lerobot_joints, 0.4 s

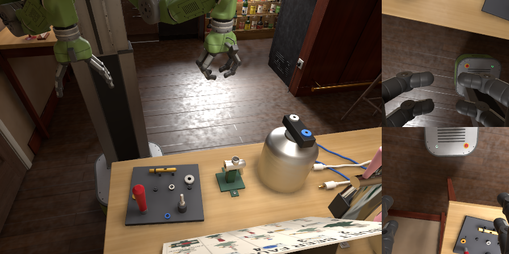R joints -31 -57 92 83 106 164 47, 313 -56 254, 0 0 -100, 0 100 0, 126, tips 18 -74 147, 18 74 147, -18 74 147, -18 -74 147. L joints 25 -37 94 58 66 -155 131, 397 349 254, 0 0 -100, 0 -100 0, 26, tips 18 21 130, 18 -21 130, -18 -21 130, -18 21 130. Torso joints 836. Base. Camera 1007 38 644, -70 25 -67, 34 94 0
{"right_j1.pos": -31.2, "right_j2.pos": -57.0, "right_j3.pos": 92.2, "right_j4.pos": 82.8, "right_j5.pos": 105.6, "right_j6.pos": 164.1, "right_j7.pos": 46.8, "right_grip.pos": 100, "right_thumb_x.pos": 18.4, "right_thumb_y.pos": -73.8, "right_thumb_z.pos": 146.7, "right_index_x.pos": 18.4, "right_index_y.pos": 73.6, "right_index_z.pos": 146.7, "right_middle_x.pos": -18.4, "right_middle_y.pos": 73.6, "right_middle_z.pos": 146.7, "right_ring_x.pos": -18.4, "right_ring_y.pos": -73.6, "right_ring_z.pos": 146.7, "left_j1.pos": 25.4, "left_j2.pos": -37.0, "left_j3.pos": 94.4, "left_j4.pos": 58.2, "left_j5.pos": 66.3, "left_j6.pos": -155.3, "left_j7.pos": 130.8, "left_grip.pos": 20, "left_thumb_x.pos": 18.4, "left_thumb_y.pos": 20.8, "left_thumb_z.pos": 130.5, "left_index_x.pos": 18.4, "left_index_y.pos": -20.7, "left_index_z.pos": 130.3, "left_middle_x.pos": -18.4, "left_middle_y.pos": -20.7, "left_middle_z.pos": 130.3, "left_ring_x.pos": -18.4, "left_ring_y.pos": 20.7, "left_ring_z.pos": 130.3, "t1.pos": 836.0, "forward.pos": 0.0, "left.pos": 0.0, "turn_left.pos": 0.0}

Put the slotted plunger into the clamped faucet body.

{"right_j1.pos": -30.7, "right_j2.pos": -56.5, "right_j3.pos": 92.4, "right_j4.pos": 82.0, "right_j5.pos": 105.8, "right_j6.pos": 164.0, "right_j7.pos": 46.4, "right_grip.pos": 100, "right_thumb_x.pos": 18.4, "right_thumb_y.pos": -73.8, "right_thumb_z.pos": 146.7, "right_index_x.pos": 18.4, "right_index_y.pos": 73.6, "right_index_z.pos": 146.7, "right_middle_x.pos": -18.4, "right_middle_y.pos": 73.6, "right_middle_z.pos": 146.7, "right_ring_x.pos": -18.4, "right_ring_y.pos": -73.6, "right_ring_z.pos": 146.7, "left_j1.pos": 25.1, "left_j2.pos": -36.3, "left_j3.pos": 94.2, "left_j4.pos": 57.5, "left_j5.pos": 66.1, "left_j6.pos": -155.2, "left_j7.pos": 131.1, "left_grip.pos": 20, "left_thumb_x.pos": 18.4, "left_thumb_y.pos": 20.7, "left_thumb_z.pos": 130.5, "left_index_x.pos": 18.4, "left_index_y.pos": -21.4, "left_index_z.pos": 130.5, "left_middle_x.pos": -18.4, "left_middle_y.pos": -21.4, "left_middle_z.pos": 130.5, "left_ring_x.pos": -18.4, "left_ring_y.pos": 21.4, "left_ring_z.pos": 130.5, "t1.pos": 835.9, "forward.pos": 9.5, "left.pos": -1.3, "turn_left.pos": -0.7}
